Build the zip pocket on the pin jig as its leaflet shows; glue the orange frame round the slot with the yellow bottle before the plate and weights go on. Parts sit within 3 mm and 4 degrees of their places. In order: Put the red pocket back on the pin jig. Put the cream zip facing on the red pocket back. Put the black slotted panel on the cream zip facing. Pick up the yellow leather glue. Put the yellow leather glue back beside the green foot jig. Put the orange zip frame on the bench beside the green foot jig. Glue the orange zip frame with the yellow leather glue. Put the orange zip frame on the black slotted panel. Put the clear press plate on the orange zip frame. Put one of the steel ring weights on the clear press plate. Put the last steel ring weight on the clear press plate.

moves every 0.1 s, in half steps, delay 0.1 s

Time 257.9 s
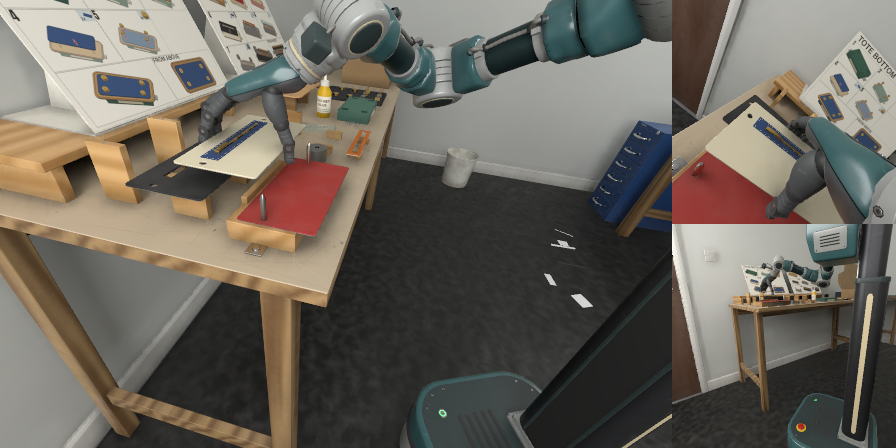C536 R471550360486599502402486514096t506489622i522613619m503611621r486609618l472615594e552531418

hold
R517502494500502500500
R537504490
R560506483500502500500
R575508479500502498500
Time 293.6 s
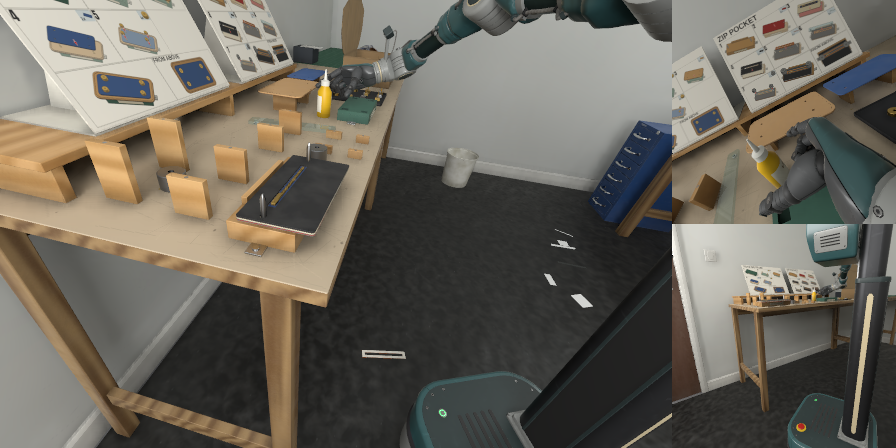C536 R501553492437544436428499570071t515488623i515605624m506543579r490540568l478539564e580496442

Rm500501497l500500498
hold
Rl500500498
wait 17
R518494496504498499500t500504501i500489502
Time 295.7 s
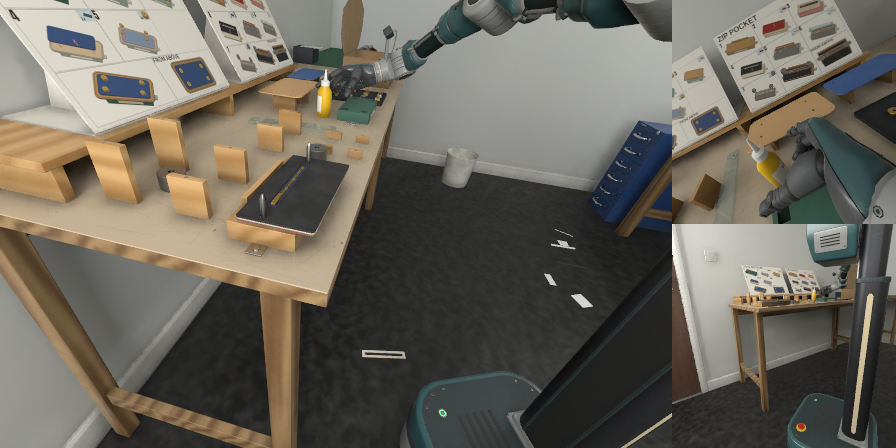C536 R501553492437544436428499570072t515488623i515606624m506544575r490540566l478539560e580496442

R539486493508494498500t500510502i499484501
R571476486516486498500t500511501i500484496
R595472475524478499500t500512500i500487490e540430505
R611472463531468499500t500510495i501488483
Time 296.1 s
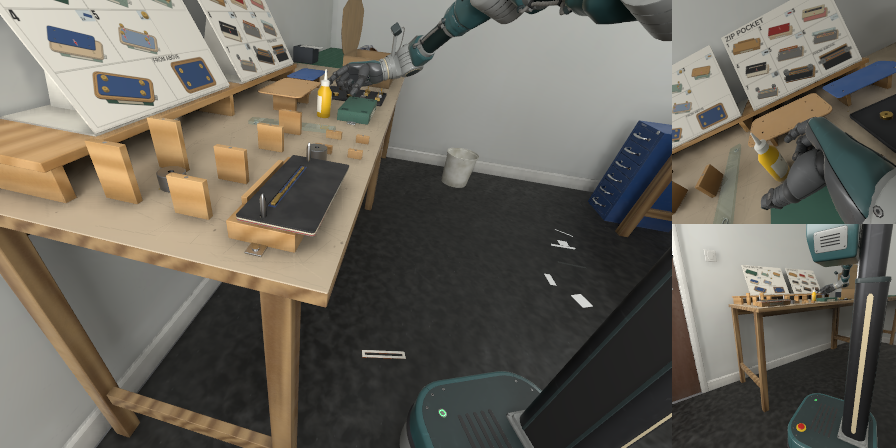C536 R509550491441549436425495566055t515496625i515590624m506544575r490540566l478539560e583489443

R618478449534458498500t500510490i501490487
R611492438536452498500t501512483
R597504431534446498500t501510486i501497498
R582518425533444499500t500507495
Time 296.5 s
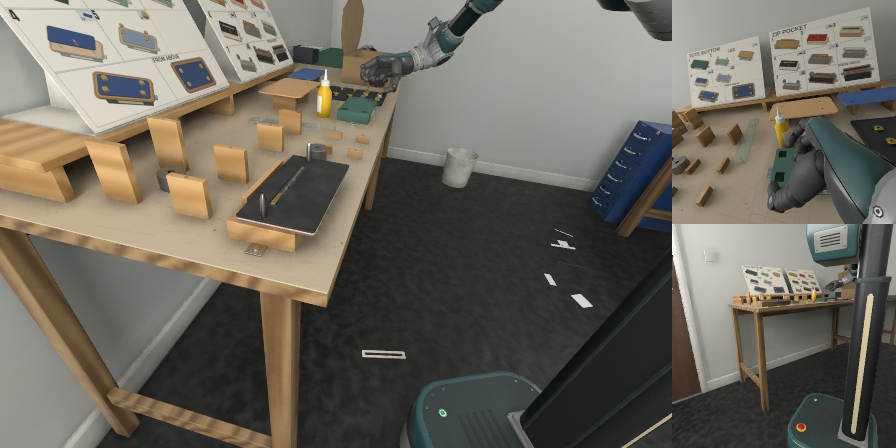C536 R532547482458565437411483542034t516511615i516576608m506544575r490540566l478539560e592474443

R570528421531442499500t499500503i501495499m500500498r500500499l500500499
R561538417529440502500t500501499i500499501m500500499r501500500
R553546415529440502500l501500500
R544556414527440502500i499501501m500500501
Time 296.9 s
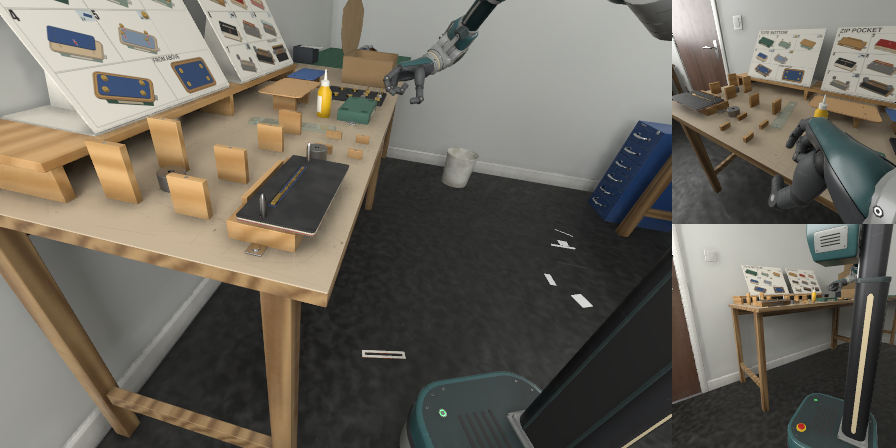C536 R548552467482579442403478500027t516516610i517572607m506544573r490540566l478539559e595467441

R539560416526440505500t500502498
R533568417524440505500t500503499r499500500
R529574418524440507500
R527580418524440507500
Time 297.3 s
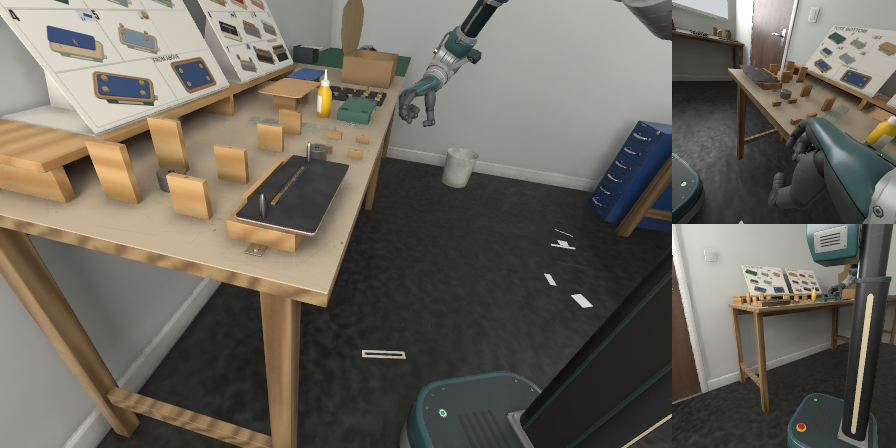C536 R557565450502589455413479456024t516519606i516573608m506544574r490540566l479539560e594465441

R525584419523440509500
R523590421521440512500
R520596426520440514500
R521604430520442516500
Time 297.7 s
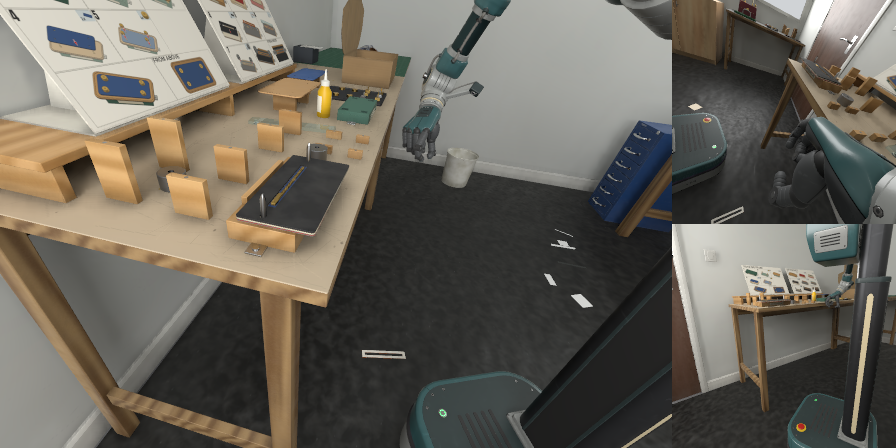C536 R563583434511596473441485421023t516520606i516573608m506544574r490540566l479539560e591470442

R521608436518444516500
R522608444516448519500
R521600454515452519500
R516578470510464516500
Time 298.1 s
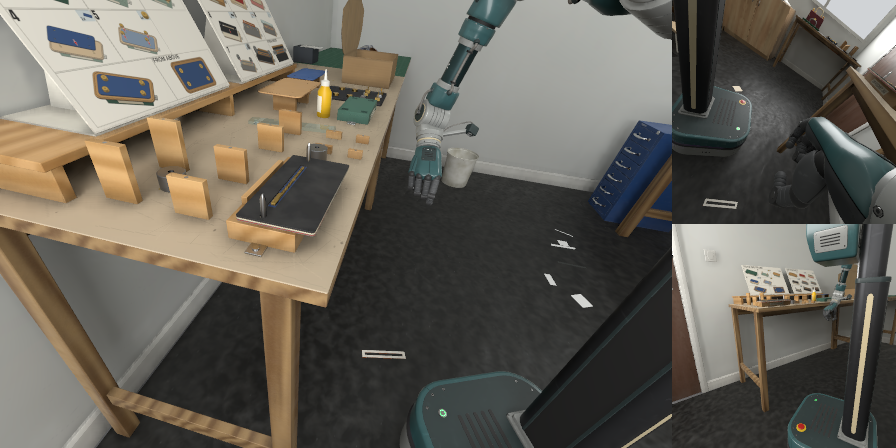C536 R567605422507599490478492403023t516520606i516573608m506544574r490540566l479539560e585483443

R511554483507478511500
R507528492503490505500
hold
hold
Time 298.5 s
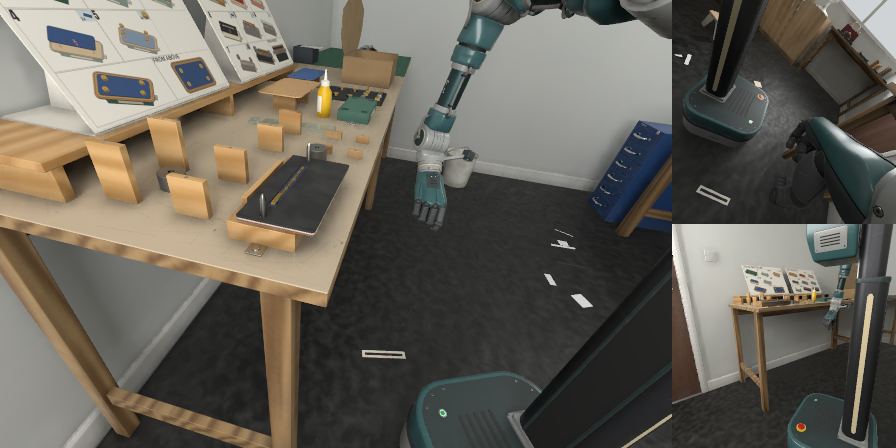C536 R570617418500600496497496400023t516520606i516573608m506544574r490540566l479539560e582492443

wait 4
R498502500
hold
hold
hold
